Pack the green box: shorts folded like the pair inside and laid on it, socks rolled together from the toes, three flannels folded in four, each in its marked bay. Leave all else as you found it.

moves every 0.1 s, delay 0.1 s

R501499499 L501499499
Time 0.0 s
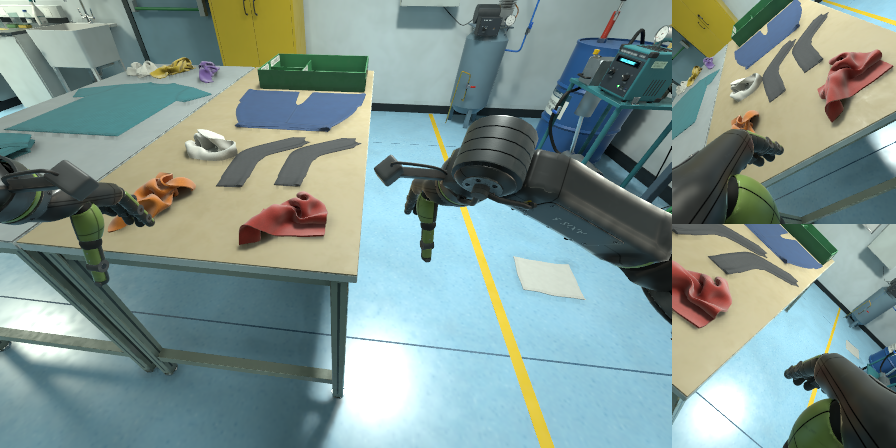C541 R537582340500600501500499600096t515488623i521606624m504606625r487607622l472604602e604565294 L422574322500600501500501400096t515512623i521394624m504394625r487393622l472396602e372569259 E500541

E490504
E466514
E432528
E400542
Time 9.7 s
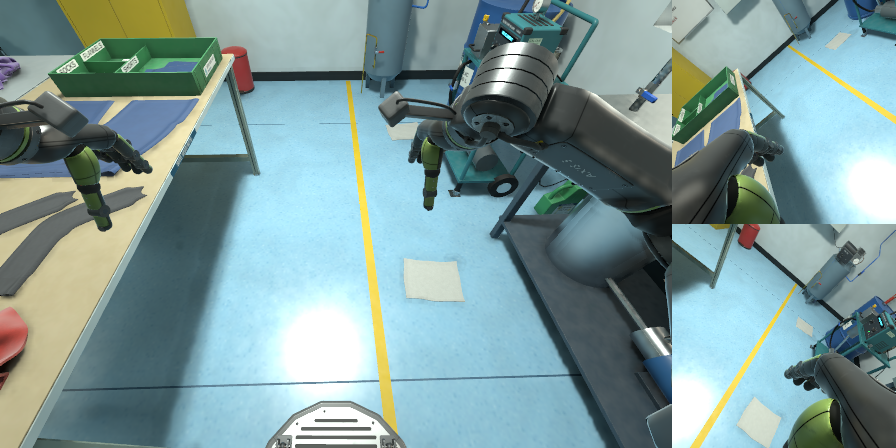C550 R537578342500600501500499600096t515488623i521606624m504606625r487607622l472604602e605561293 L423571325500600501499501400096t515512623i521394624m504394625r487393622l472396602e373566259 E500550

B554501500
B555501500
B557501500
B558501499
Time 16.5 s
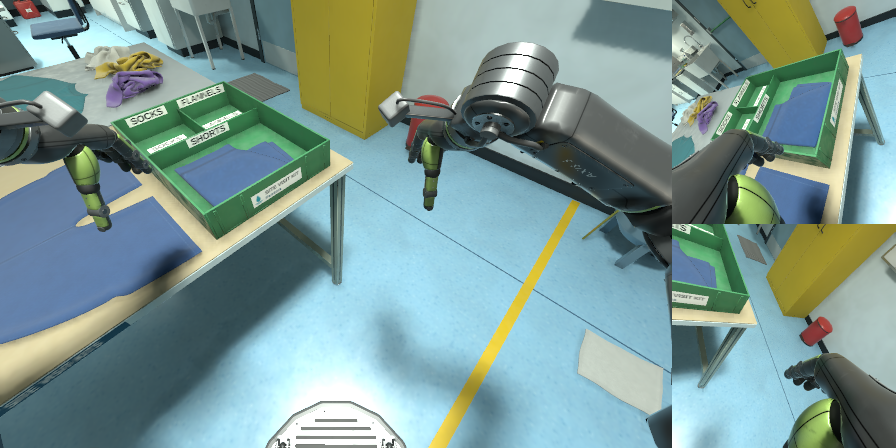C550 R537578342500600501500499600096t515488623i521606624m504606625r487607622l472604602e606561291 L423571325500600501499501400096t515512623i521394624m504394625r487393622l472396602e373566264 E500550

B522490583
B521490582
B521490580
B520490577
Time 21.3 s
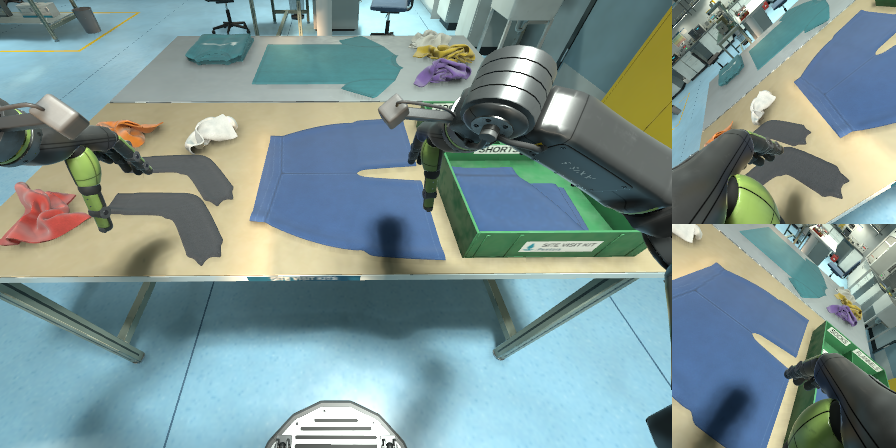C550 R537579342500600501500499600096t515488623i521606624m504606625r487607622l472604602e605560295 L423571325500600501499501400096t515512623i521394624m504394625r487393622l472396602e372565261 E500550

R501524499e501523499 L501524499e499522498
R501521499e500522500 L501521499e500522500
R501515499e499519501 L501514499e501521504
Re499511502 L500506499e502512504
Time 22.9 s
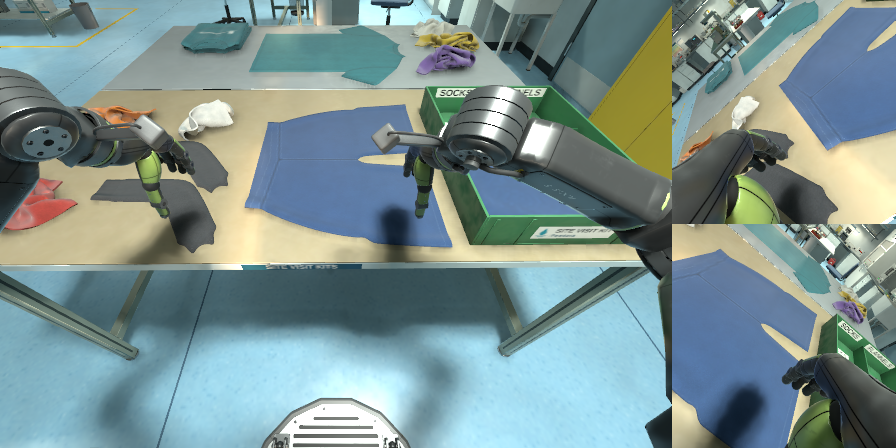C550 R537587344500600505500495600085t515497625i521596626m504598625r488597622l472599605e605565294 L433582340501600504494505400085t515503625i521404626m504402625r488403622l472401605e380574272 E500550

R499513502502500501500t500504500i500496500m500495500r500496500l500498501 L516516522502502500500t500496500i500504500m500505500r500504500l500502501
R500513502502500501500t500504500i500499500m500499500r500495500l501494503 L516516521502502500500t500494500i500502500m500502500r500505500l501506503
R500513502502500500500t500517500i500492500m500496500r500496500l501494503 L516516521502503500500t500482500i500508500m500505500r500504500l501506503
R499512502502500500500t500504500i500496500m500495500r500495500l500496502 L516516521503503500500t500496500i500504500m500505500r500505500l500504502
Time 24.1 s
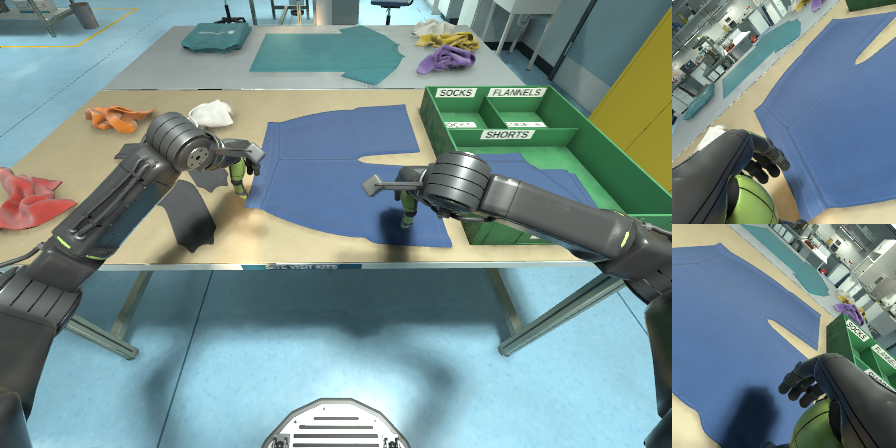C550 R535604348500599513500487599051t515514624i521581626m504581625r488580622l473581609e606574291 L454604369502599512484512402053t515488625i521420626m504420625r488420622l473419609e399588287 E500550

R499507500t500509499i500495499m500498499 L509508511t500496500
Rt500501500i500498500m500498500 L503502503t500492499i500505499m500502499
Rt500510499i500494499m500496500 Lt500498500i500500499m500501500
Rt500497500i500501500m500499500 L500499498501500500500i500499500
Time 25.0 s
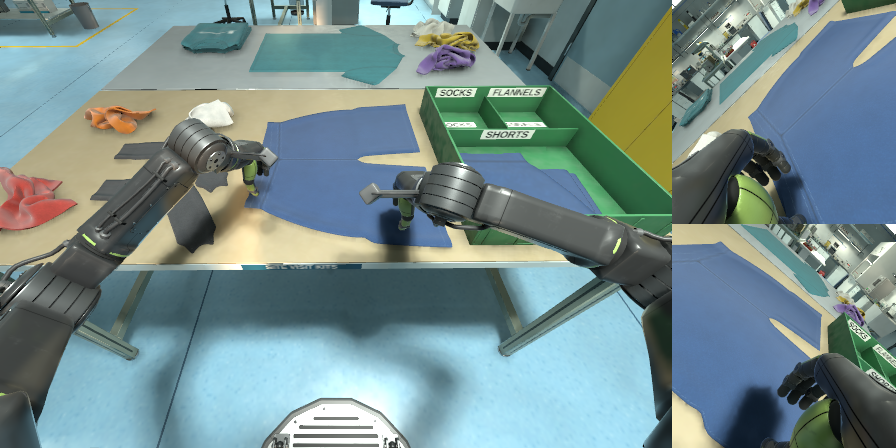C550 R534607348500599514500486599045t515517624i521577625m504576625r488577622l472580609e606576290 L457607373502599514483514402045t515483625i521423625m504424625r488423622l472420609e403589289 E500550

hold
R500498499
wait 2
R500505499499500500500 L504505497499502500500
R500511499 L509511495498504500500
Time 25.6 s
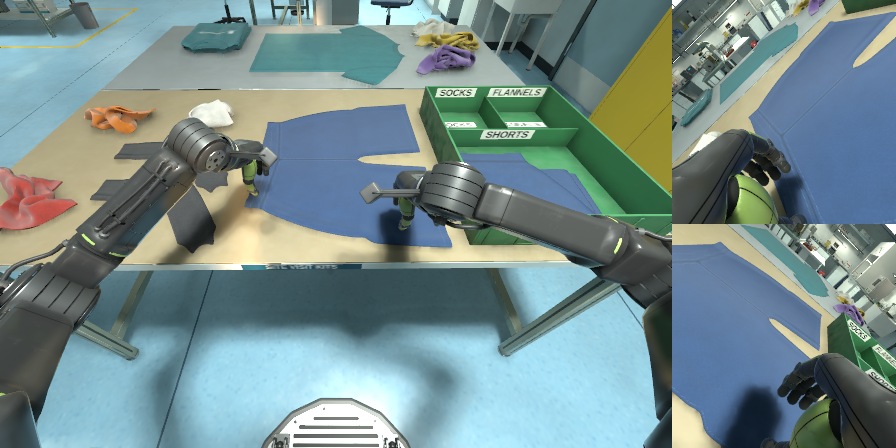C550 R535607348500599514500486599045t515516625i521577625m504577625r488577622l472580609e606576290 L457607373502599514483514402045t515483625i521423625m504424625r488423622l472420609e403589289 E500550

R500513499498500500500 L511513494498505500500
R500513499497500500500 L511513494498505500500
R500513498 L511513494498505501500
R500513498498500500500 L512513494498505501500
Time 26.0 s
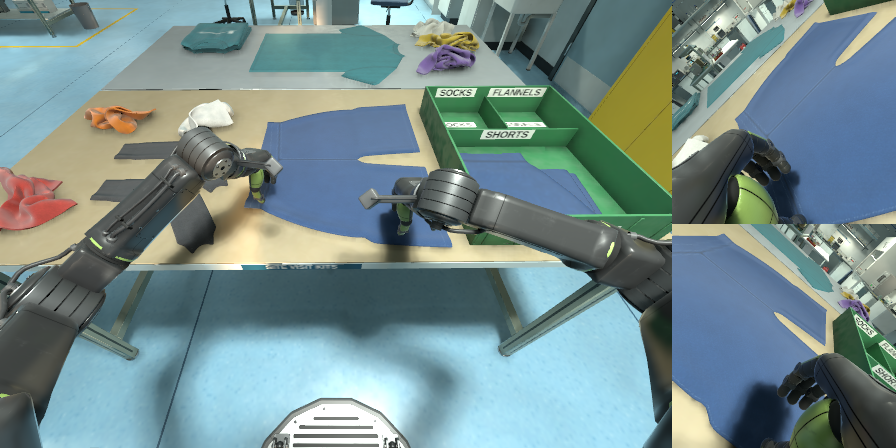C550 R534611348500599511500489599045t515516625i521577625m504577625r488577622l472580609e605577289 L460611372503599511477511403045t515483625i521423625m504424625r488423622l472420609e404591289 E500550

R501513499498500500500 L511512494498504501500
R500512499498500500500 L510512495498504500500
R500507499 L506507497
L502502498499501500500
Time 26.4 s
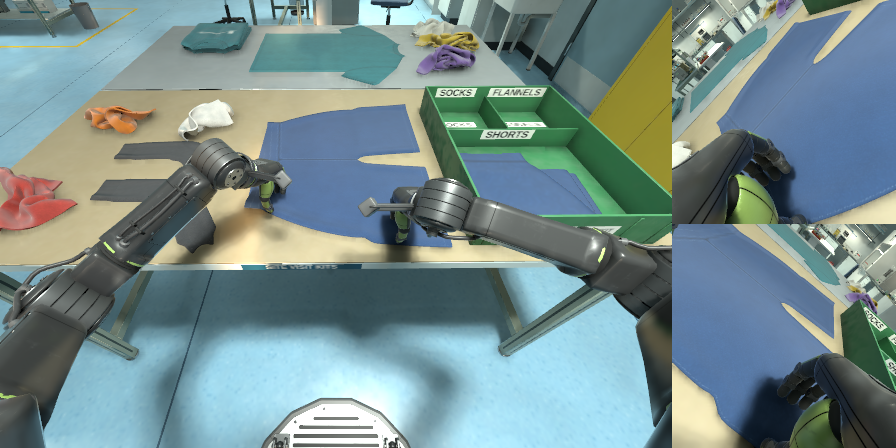C550 R535618348500600508500492600045t515516625i521577625m504577625r488577622l472580609e605579289 L465617369502600508471508405045t515483625i521423625m504424625r488423622l472420609e406593289 E500550

hold
hold
R500502499 L500502499
R500505499 L500505499
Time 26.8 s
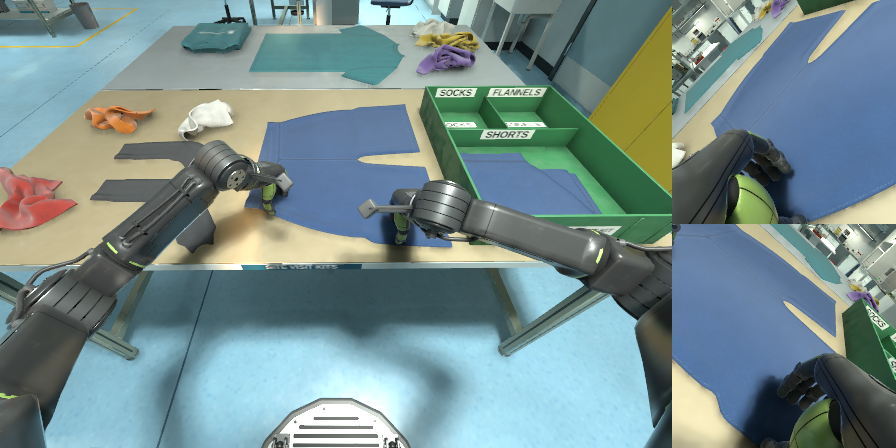C550 R535619348500600507500493600045t515516625i521577625m504577625r488577622l472580609e605580289 L466619369502600506469507405045t515483625i521423625m504424625r488423622l472420609e407593289 E500550

R500507499 L500507499
R500506499 L500506499
R500503499 L500503499
hold
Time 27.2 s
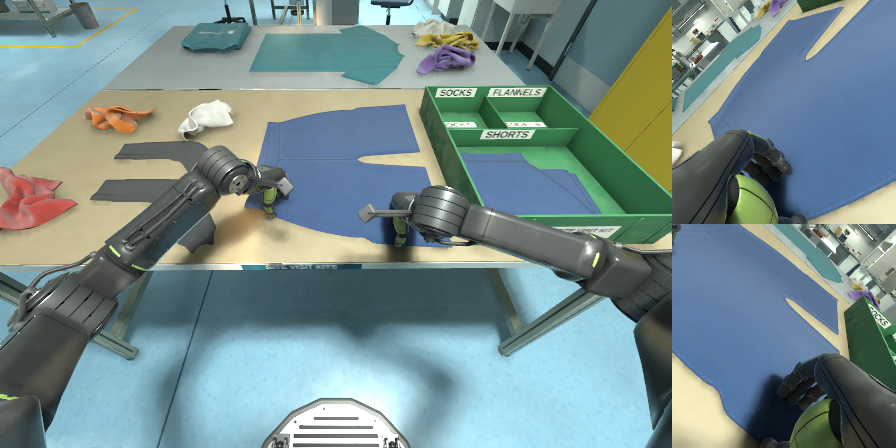C550 R535622348500600507500493600045t515516625i521577625m504577625r488577622l472580609e605581288 L466622369502600506469507405045t515483625i521423625m504424625r488423622l472420609e407594288 E500550

hold
R500501499 L500501499
R500503499 L500503499
hold
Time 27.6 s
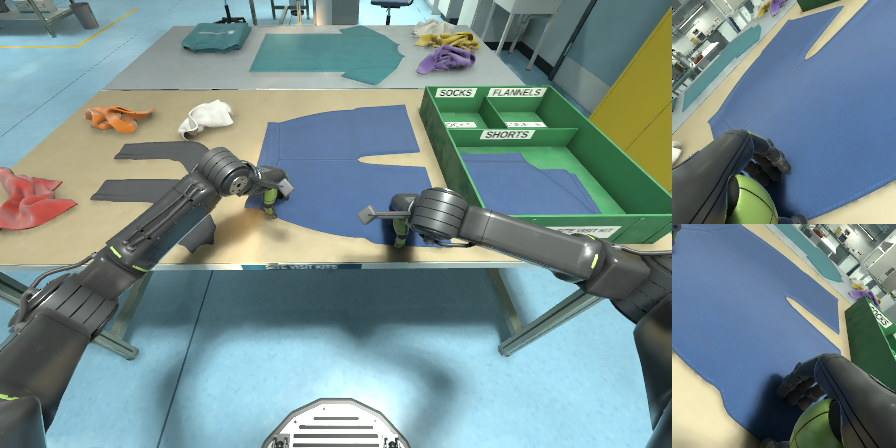C550 R535622348500600507500493600045t515516625i521577625m504577625r488577622l472580609e605581288 L467622369502600506469507405045t515484625i521423625m504424625r488423622l472420609e407595288 E500550

hold
Rt500504499i500499500r500495500l500494500 Lt501493499i500503500m500502500r500506500l500507500
R500501500t501516497i500493499m500497499 Lt502480496i500510498m500505499
R500501500500500500500t502528493i500486498m500493499 Lt503467491i500517497m500509498r500505500
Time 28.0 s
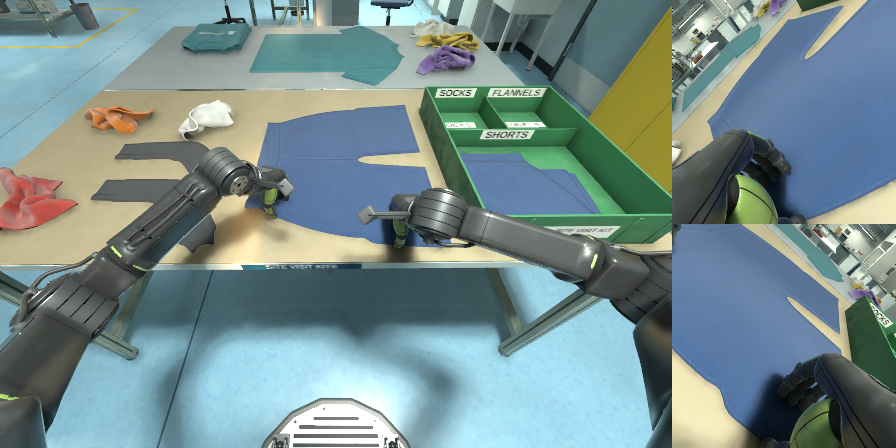C550 R535623348500600507500493600043t515518624i521576625m504576625r488575622l472576609e605581288 L466622369502600506469506405042t515482624i521425625m504425625r488426622l472424609e407595289 E500550

Rt503534489i500482496m500490498r500497500l500498500 Lt502471491i500515497m500509498r500504500l500503500
Rt502520494i500488498m500492499r500496500l500496500 Lt500489497i500508499m500507499r500506500l500505500
Rt500502501i500496500m500494500r500493500l500493500 L499500498t499505503i500502500r500507500l500507500
Rt499493504i500499501r500493500l500493500 Lt499508504i500501501m500502501r500506500l500507500
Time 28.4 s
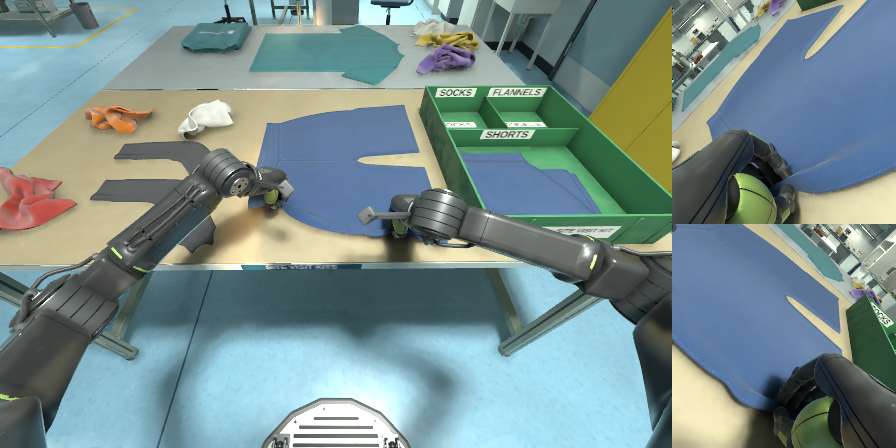C550 R534623348500600507500493600002t517547617i521562623m504567623r488571622l472573609e605581288 L467623369502600506469507405004t517454618i521437623m504433623r488431622l472429609e407595288 E500550

Rt499492504m500498501r500493500l500494500 Lt499509504i500500501r500505500
Rt499493503i500501501m500500501r500497500l500497500 Lt499507503r500502500
Rt499490503i500504501m500503501r500502500l500502500 Lt499508502i500497500m500498500r500497500l500497500
Rt499486503i500507501m500505501r500507500l500507500 Lt499511502i500494501m500496501r500493500l500493500
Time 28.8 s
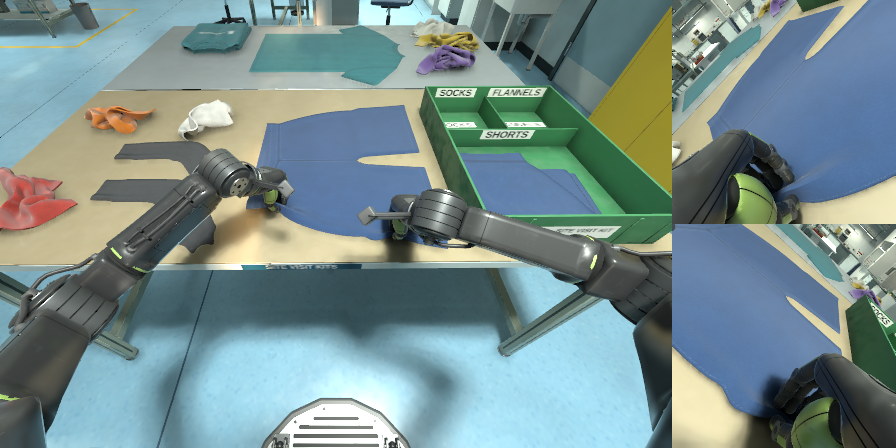C550 R535623348500600507500493600010t516538622i521562624m504565624r488563622l472565609e605581288 L466622369502600507469507405014t516465623i521437624m504435624r488438622l472436609e407595288 E500550

Rt499487502i500508501m500505501r500507500l500508500 Lt499511502i500493501m500495501r500492500l500492500
Rt500490501i500507501m500504501r500505500 Lt500512502i500494501m500496501
Rt500492500i500503500 Lt500511501i500495500m500497500
Rt500493501m500501500 Lt500511501i500496500m500499500
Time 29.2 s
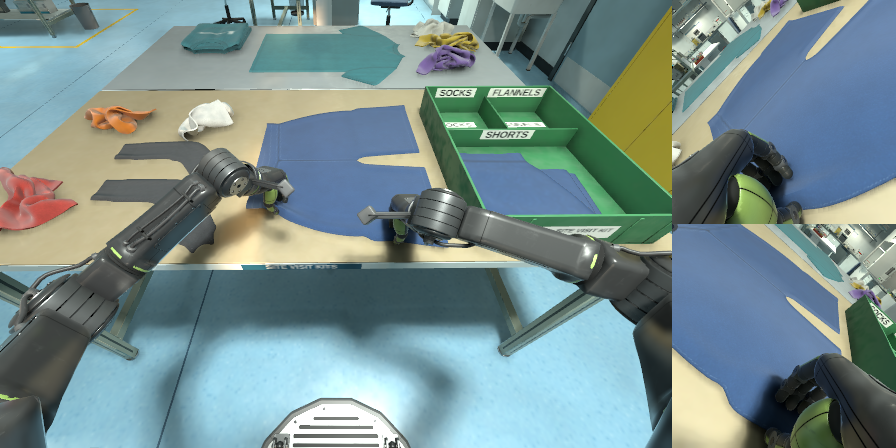C550 R535623348500600507500493600028t515527624i521570625m504569625r488570622l472573609e605581288 L466622369502600507469507405025t515471624i521431625m504430625r488430622l472428609e407595288 E500550

Lt499510501i500499500
Rt500502500i500499500m500499500r500494500l500494500 Lt500497500i500502500m500501500r500505500l500504500
Rt501515497i500493499m500496499 Lt501481496i500510498m500505499
Rt502528491i500486496m500492497 Lt503468489i500516496m500508498
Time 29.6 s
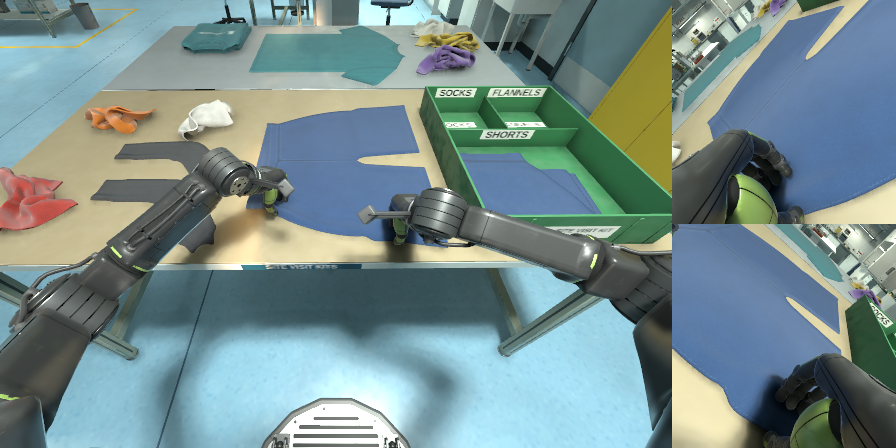C550 R535623348500600507500493600031t515524624i521570625m504570625r488568622l472570609e605581288 L466622369502600506469507405030t515475624i521430625m504430625r488432622l472429609e407595288 E500550

Rt504534486i499482494m500490496r500498500l501498500 Lt504466486i499518495m500509497r500502500l500502500
Rt502518493i499490497m500493498r500497500l501497500 Lt502483493i499511497m500507498r500503500l500504500
Rt500502501i500497501m500498501r500497500l500497500 Lt500496499i500507499m500504500r500504500l500505500
Rt501506498i500493499m500497500r500496500l500496500 Lt501495499r500504500
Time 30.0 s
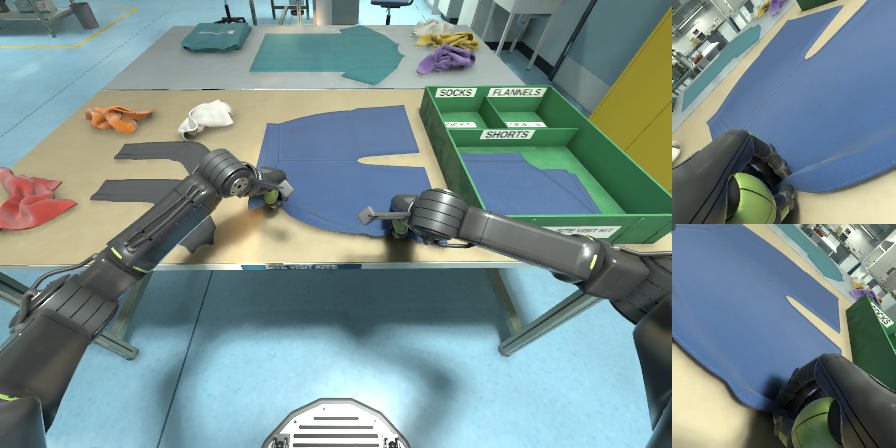C550 R534623348500600507500493600001t516546618i520561623m504562623r488563622l473566609e605581288 L466623369502600507469507405001t517453619i520438623m504437623r488436622l472434609e407595288 E500550

Rt501506499m500496500r500496500l500496500 Lt500497500m500503500r500504500l501503500
Rt502514494i500489496m500493498r500496500l500496500 Lt501487494i499512496m500506498r500503500l501503500
Lt501485493i499513496m500507498r500503500l500503500
Rt503519490i499484495m500491497r500498500l500498500 Lt502480489i499516494m500508497
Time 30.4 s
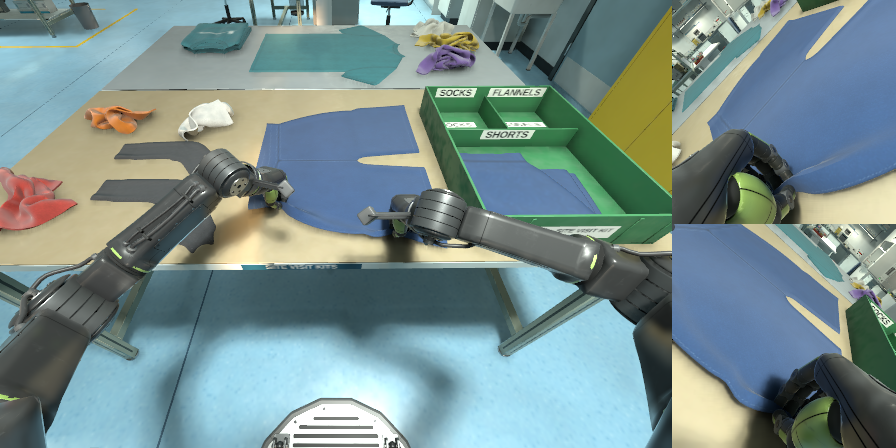C550 R534623348500600507500493600000t517545620i521560624m504560624r488559622l472561609e605581288 L466623369502600507469507405000t517454620i521439624m504439624r488440622l473438609e407595288 E500550

Rt503521489i499483494r500498500l500498500 Lt503479489i499517494m500508497
Rm501491497 Lt503479488m500508497r500502500l500501500
Rt503523488i499482493m501490497r500498500l500498500 Lt503479488i500518493l500502500
Rt503523487m501490496r500498500l500498500 Lt503478488i500519493m501509497r500502500
Rt503524487i499481493r500498500l500498500
Ri499480492m501490495r500498500l500498500
Lt503477487i500520493m500509496r500502499l500501500
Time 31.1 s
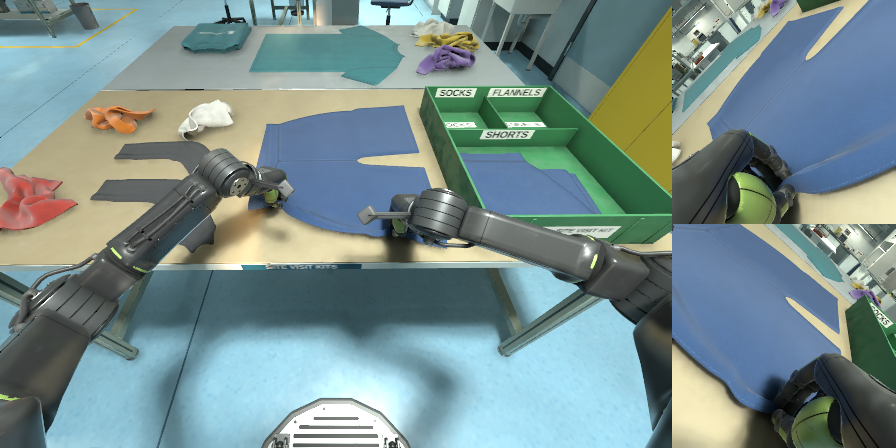C550 R534623348500600507500493600000t517545621i521560625m504558625r488555622l472557609e605581288 L467622369502600507469507405000t516453620i520439625m504440625r488443622l472441609e407595288 E500550

Rm500489496
Ri500479492 Lm500510496
Rt504525486m500489495 Lt503476487m501510496r500502500l501501500
Rm501489495r500499500l500499500 Li498520492
Rt504526486i501479491 Lm501510496r500502500l500501500
R500499499m501489495r500499500 L499499499l500501500
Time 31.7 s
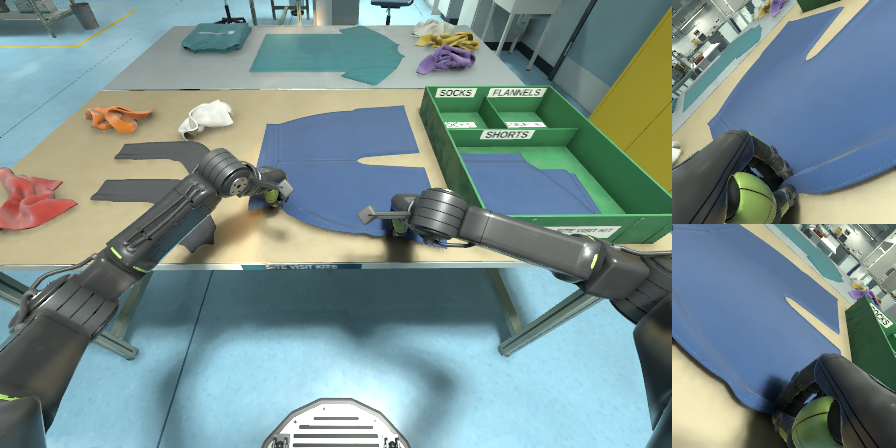C550 R534623348500600507500493600000t516545621i519560625m504558625r488553622l472555609e605581288 L467622369502600507469507405000t517453621i521439625m504441625r488444622l473443609e407595288 E500550

R500495499 L499494499i500521492
R499494496t502527485r500499500l500499500 L498493496t503475486
R498495490 L498494490
R496497486i495479491 L497497486i499521491r500502500l500501500
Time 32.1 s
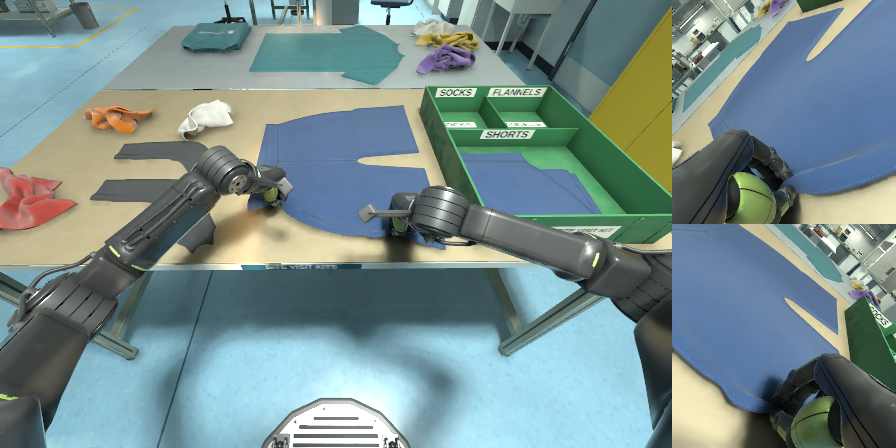C550 R535622348500600507500493600000t519545621i525559626m504557625r488552622l472555609e605581288 L466621369502600506469507405000t517453621i520439625m504442625r487445622l472444609e406594288 E500550

R496498485 L497498485m500511495
R496499485 L496498485
R497500485m501489495 L496498485
R497499485 L496499486t503474485i500522491e490498493
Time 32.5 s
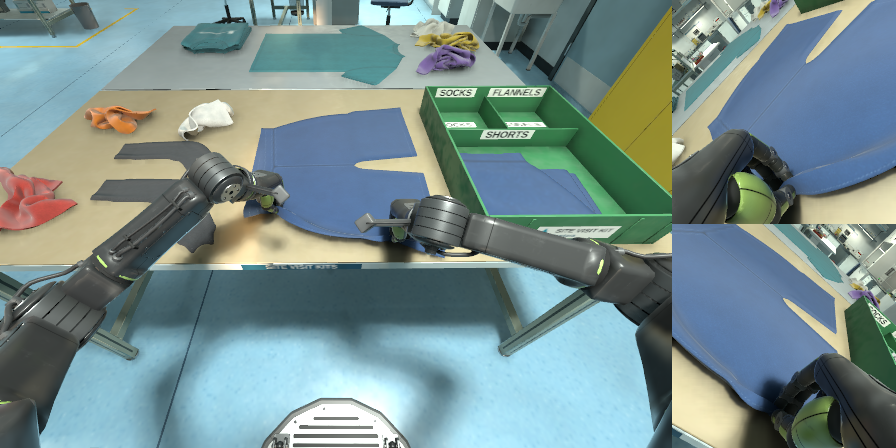C550 R533621343500600507500493600000t517546621i519560626m504557625r488552622l472554609e605581287 L465621363502600507469507405000t516453621i520439626m503442625r487446622l472445609e403595285 E500550

R497499485 L497499486
R496499486 L497498485
R496499485 L497499485t502474485l500501500
R497499488 L497499488
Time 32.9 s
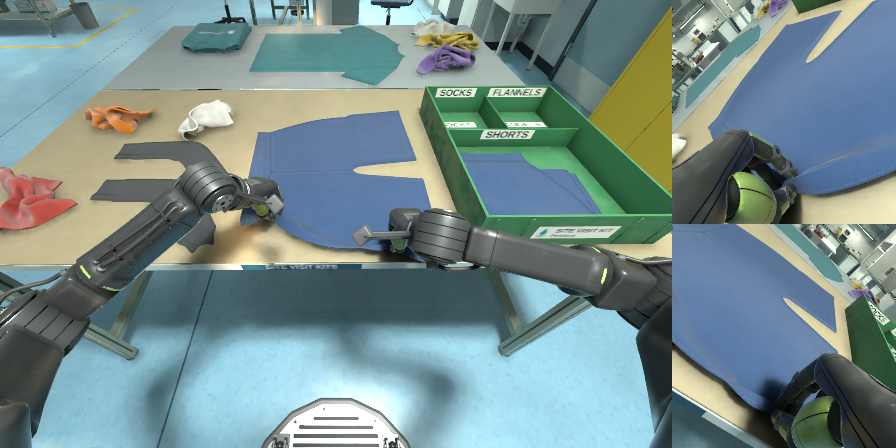C550 R532621336500600507500493600000t517546621i519560626m505557625r488552622l472554609e606582287 L463620357502600507469507405000t518453621i526440626m503443624r487447622l472445609e399595281 E500550

Lr500501500
Lm502510496
hold
R500499499
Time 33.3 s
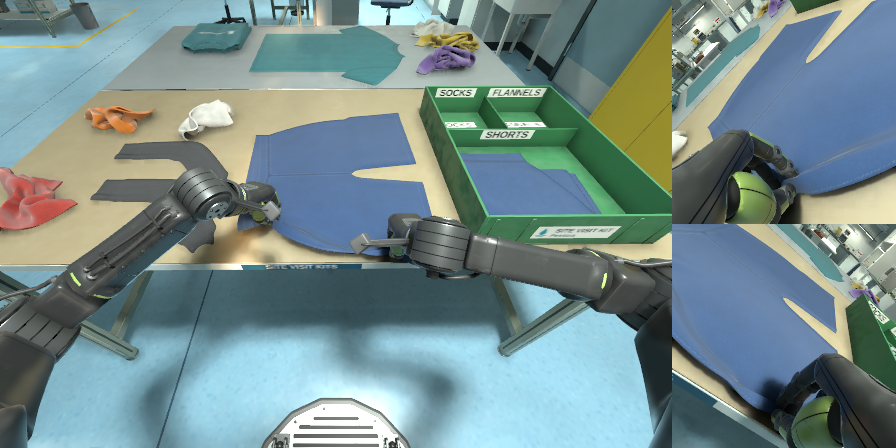C550 R531621333500600507500493600000t517546621i519560626m505557625r488552622l472554609e606583286 L463620354502600506469507405000t517452621i526441626m503443625r487447622l472446609e397595280 E500550

Lr500501499
Ll500501500
R500499498
hold
hold
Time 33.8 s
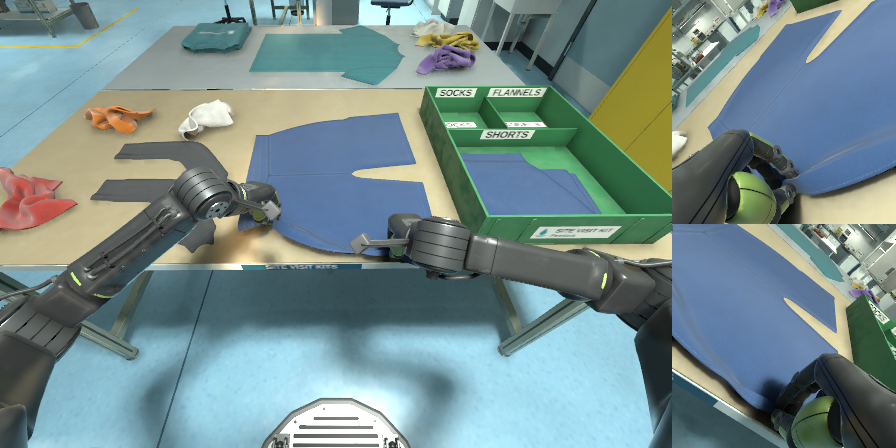C550 R531621333500600507500493600000t517546621i519560626m505557625r488552622l472554609e605583286 L463620354502600506469507405000t517452621i527441626m504443625r487448621l472446609e397595280 E500550

R500499499 Lt502474485
hold
Li493521491
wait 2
Li499524490
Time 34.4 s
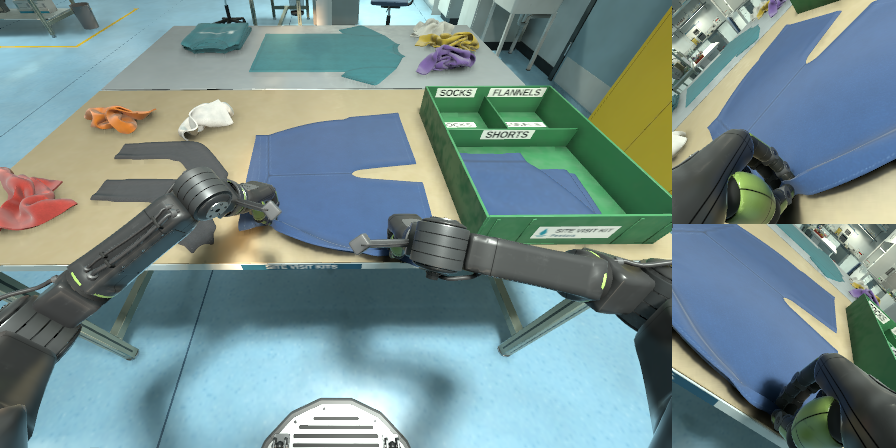C550 R531621333500600507500493600000t517546621i519560626m505557625r488552622l472554609e605583286 L463620354502600506469507405000t515452621i520439626m504443625r487448621l472447609e397595280 E500550

Lm501511495
hold
Lr500501500
hold
Rm500489495 Li504524490
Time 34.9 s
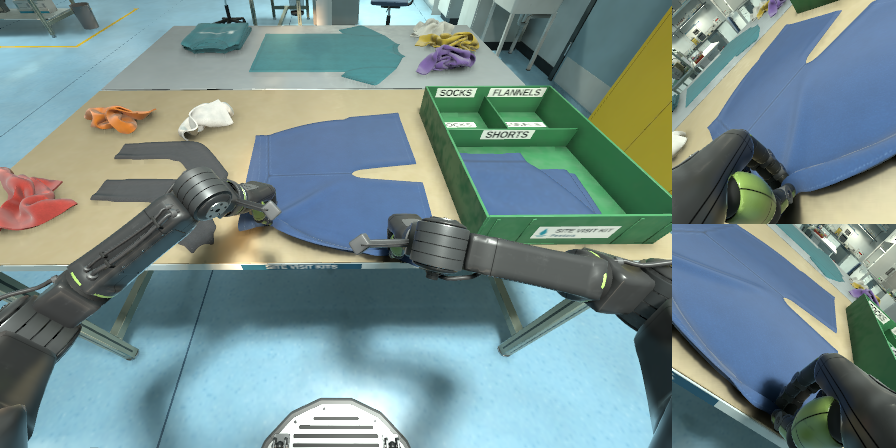C550 R531621333500600507500493600000t517546621i519560626m505557625r488552622l472554609e605583286 L463620354502600506469507405000t517452621i516438626m504444625r487448621l472447609e397595280 E500550

R500499498t502520490i501481493m500491496r500501500l500501500 Lt502481490i504522492m500507497r500499500l500499500
Rt500503498i502491497m500498498r500505500l500505500 L500499498t498498499i502511497m500501499r500494500l500494500
R500499498t498490503i502499500m500503500r500508500l501507500 L500498497t495512502i499503498m500496500r500491500
R500498497t498487503i502502500m500505500r500508500l501508500 L500498497t495514503i499502499m500495500l500493500
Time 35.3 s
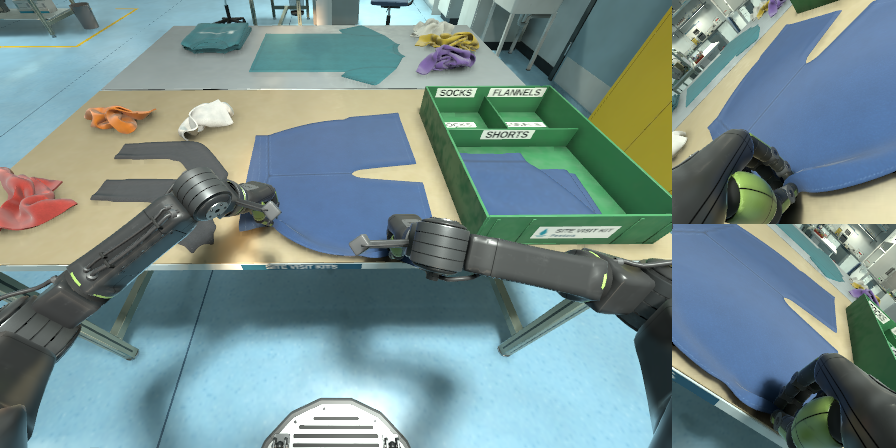C550 R531621332500600507500493600000t517544621i520559626m504557625r488555622l472557609e605583286 L463620354502600506469507405000t519454622i521439627m504444625r487445621l472443609e397595280 E500550

Rt497485503i501505500m500507500r500507500l500507500 Lt496517502i500498499m500492500r500493500l500493500
R500499498t499491501i500504500m500504500l500505500 L500499498i500496500l500494500
R500499498t500494500i500505500m500504500r500505500l500506500 L500499497t500507500i500494500m500495500r500494500l500494500
R500499497m500503500r500504500 L500498497i500495500m500496500r500495500l500495500
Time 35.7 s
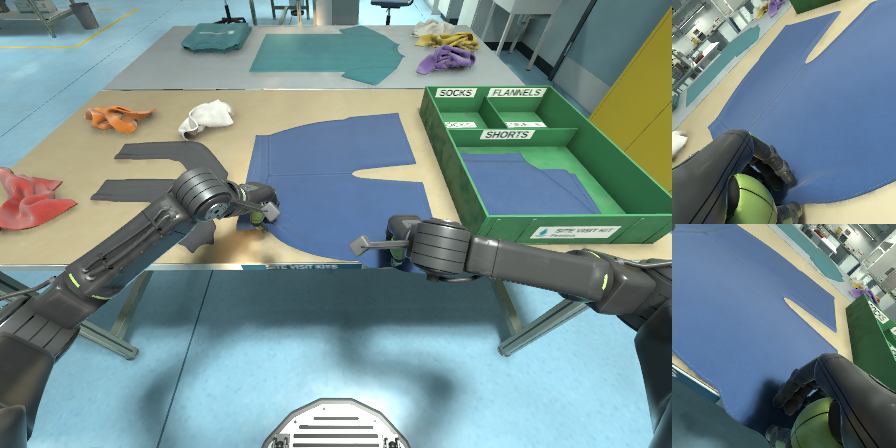C550 R531621332500600507500493600019t515529625i521563625m504563625r488563622l472565609e605583286 L463620353502600506469507405020t514472624i521438625m504436625r487437621l472435609e397595279 E500550

R500498497t500496500i500505500m500505500r500505500l500505500 L500498497t501503500i500495500m500496500r500495500l500495500
Ri500504500m500504500r500504500l500504500 Lt500504500i500495500m500495500r500495500l500495500
R500498498t500495500i500505500m500505500r500505500l500505500 L500499498t500505500i500495500m500495500r500495500l500495500
R501498497r500504500 L500498498t500505500i500495500m500496500r500496500l500495500
